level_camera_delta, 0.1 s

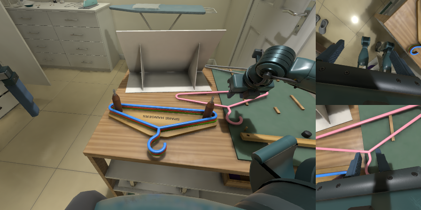R 290 338 417, 9 86 50, 100 -7 -6, 34. L -294 193 171, 0 100 0, 91 0 41, 110. Base. Head -24 43. Camera 432, 0 68 73, 100 0 0

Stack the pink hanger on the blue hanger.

R500526498499495501500 L500500500 B500500500 E501500
